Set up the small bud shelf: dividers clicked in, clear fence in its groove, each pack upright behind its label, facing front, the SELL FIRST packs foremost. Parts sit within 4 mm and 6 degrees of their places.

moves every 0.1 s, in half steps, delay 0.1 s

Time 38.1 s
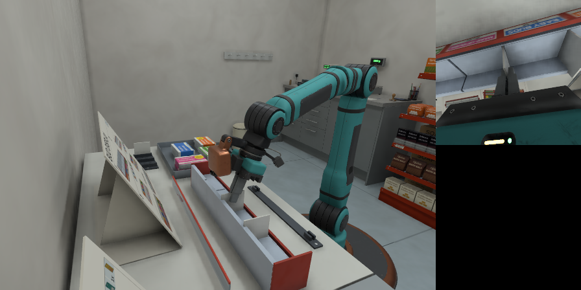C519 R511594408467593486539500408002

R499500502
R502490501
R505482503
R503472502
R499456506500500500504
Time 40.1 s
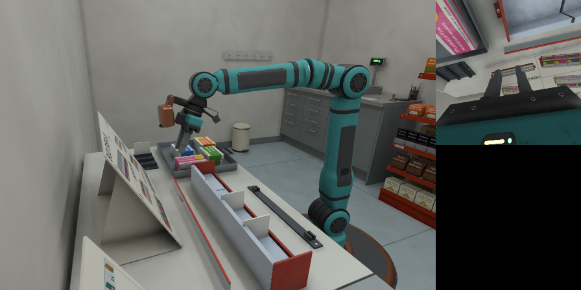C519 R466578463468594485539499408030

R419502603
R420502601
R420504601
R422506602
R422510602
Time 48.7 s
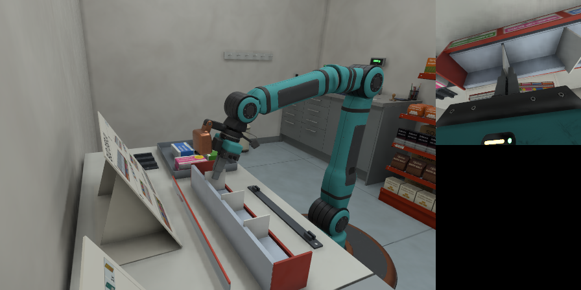C519 R498592436467594486539500408002

R502520501
hold
R500514500
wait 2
R502506501500500500524
R502498501
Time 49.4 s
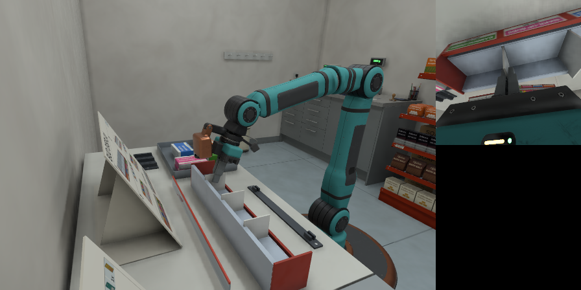C519 R498594436467593486539500408002

R502488501
R503484502
R502474501
R501456498500498500500
R498442492500488500500
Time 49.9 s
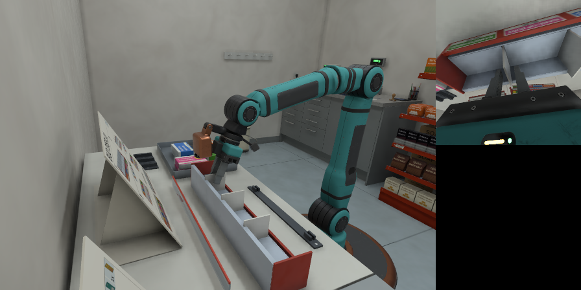C519 R498593436468594486539500408026

R493442484500474500503
R487454478500462500500
R485470475500458500500
R484484472500456500500
R485490470500456500500
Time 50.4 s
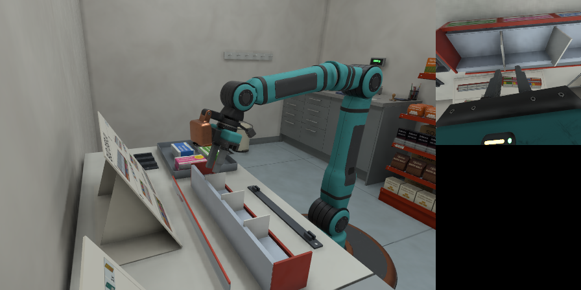C519 R496582432471594480557500418029

R484492472500454500500
R486496473500456500500
R486498473497456501500
R486502473497456501500
R484504472500454500500
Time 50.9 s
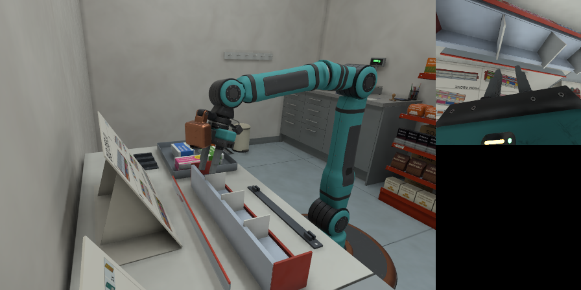C519 R493581426479594472581500442029

R486506473500454500500
R486508473500456500500
R488508474498456499500
R488512474500456500500
R486516473500456500500
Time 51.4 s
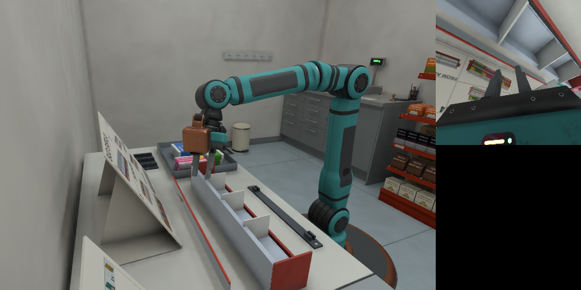C519 R489583420490594466596500474029

R486518473500456500500
R487520476500456500500
R487524476500456500500
R487528476500456500500
R487532476498456499500
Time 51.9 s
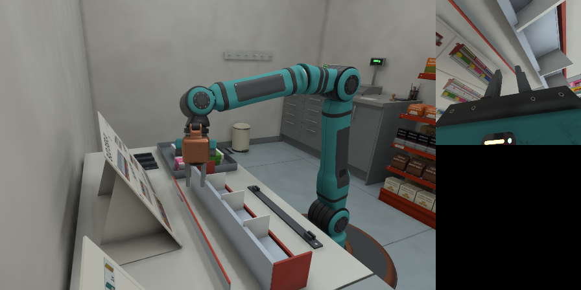C519 R485588414502594465600501508029

R488534477500460500500
R493538484500470500500
R497538489500480500500
R500526496
R501512498
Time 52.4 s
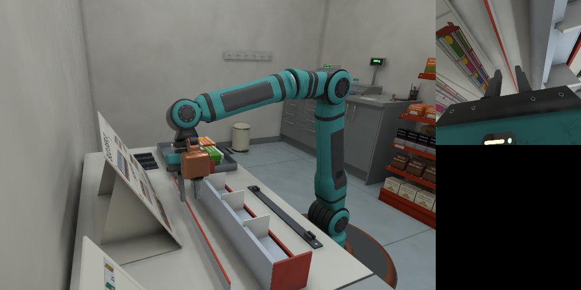C519 R482596409512594467594500535029

hold
R502496501500500500500
hold
R503500499
R504514498
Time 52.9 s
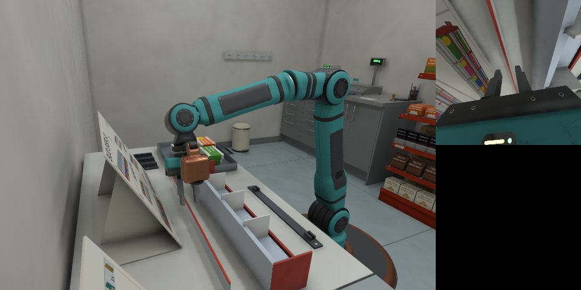C519 R482598409513594467593500537029

R507530497
R504540498
R503538499
R502528501
R503516502
